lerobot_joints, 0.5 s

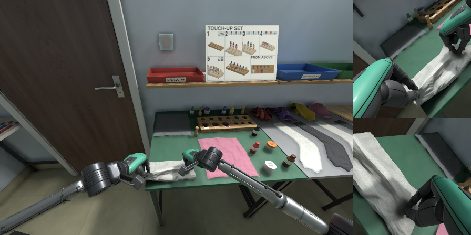R joints 36 36 -54 110 26 -64 31, 477 -56 755, -1 1 -100, 89 45 0, 0, tips 15 40 124, 17 54 126, 6 44 73, -10 40 64, -21 39 58. L joints 18 60 -39 135 24 -55 53, 417 124 823, 9 -21 -97, -96 24 -14, 0, tips 15 -39 125, 17 -52 126, 6 -45 63, -10 -43 56, -22 -41 51. Torso joints 230. Base. Head 0 28. Camera 153 0 1296, 81 0 -59, 0 -100 0
{"right_j1.pos": 36.4, "right_j2.pos": 36.0, "right_j3.pos": -53.6, "right_j4.pos": 109.5, "right_j5.pos": 25.9, "right_j6.pos": -63.8, "right_j7.pos": 31.5, "right_grip.pos": 0, "right_thumb_x.pos": 15.0, "right_thumb_y.pos": 40.0, "right_thumb_z.pos": 123.7, "right_index_x.pos": 16.5, "right_index_y.pos": 53.7, "right_index_z.pos": 125.6, "right_middle_x.pos": 6.3, "right_middle_y.pos": 43.6, "right_middle_z.pos": 73.2, "right_ring_x.pos": -10.1, "right_ring_y.pos": 40.4, "right_ring_z.pos": 64.4, "right_little_x.pos": -21.0, "right_little_y.pos": 39.3, "right_little_z.pos": 58.4, "left_j1.pos": 18.3, "left_j2.pos": 59.7, "left_j3.pos": -38.6, "left_j4.pos": 134.7, "left_j5.pos": 24.0, "left_j6.pos": -55.4, "left_j7.pos": 52.9, "left_grip.pos": 0, "left_thumb_x.pos": 15.1, "left_thumb_y.pos": -38.6, "left_thumb_z.pos": 125.4, "left_index_x.pos": 16.6, "left_index_y.pos": -51.8, "left_index_z.pos": 125.7, "left_middle_x.pos": 6.3, "left_middle_y.pos": -44.9, "left_middle_z.pos": 62.9, "left_ring_x.pos": -9.9, "left_ring_y.pos": -43.4, "left_ring_z.pos": 55.7, "left_little_x.pos": -21.7, "left_little_y.pos": -41.4, "left_little_z.pos": 50.7, "t1.pos": 230.2, "forward.pos": 0.0, "left.pos": 0.0, "turn_left.pos": 0.0, "pan.pos": 0.1, "tilt.pos": 28.1}

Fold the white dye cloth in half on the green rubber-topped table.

{"right_j1.pos": 36.4, "right_j2.pos": 36.0, "right_j3.pos": -53.9, "right_j4.pos": 109.4, "right_j5.pos": 25.5, "right_j6.pos": -64.0, "right_j7.pos": 31.4, "right_grip.pos": 0, "right_thumb_x.pos": 15.0, "right_thumb_y.pos": 40.3, "right_thumb_z.pos": 123.7, "right_index_x.pos": 16.3, "right_index_y.pos": 54.5, "right_index_z.pos": 125.5, "right_middle_x.pos": 6.3, "right_middle_y.pos": 43.6, "right_middle_z.pos": 73.3, "right_ring_x.pos": -10.2, "right_ring_y.pos": 40.4, "right_ring_z.pos": 63.9, "right_little_x.pos": -20.6, "right_little_y.pos": 39.3, "right_little_z.pos": 58.5, "left_j1.pos": 15.1, "left_j2.pos": 61.0, "left_j3.pos": -38.5, "left_j4.pos": 137.0, "left_j5.pos": 20.9, "left_j6.pos": -55.0, "left_j7.pos": 55.1, "left_grip.pos": 0, "left_thumb_x.pos": 15.9, "left_thumb_y.pos": -57.4, "left_thumb_z.pos": 118.8, "left_index_x.pos": 19.3, "left_index_y.pos": -35.3, "left_index_z.pos": 119.4, "left_middle_x.pos": 6.3, "left_middle_y.pos": -45.0, "left_middle_z.pos": 63.0, "left_ring_x.pos": -10.0, "left_ring_y.pos": -43.6, "left_ring_z.pos": 55.4, "left_little_x.pos": -21.3, "left_little_y.pos": -41.4, "left_little_z.pos": 50.7, "t1.pos": 230.1, "forward.pos": 0.0, "left.pos": -0.2, "turn_left.pos": 0.0, "pan.pos": 0.1, "tilt.pos": 28.0}
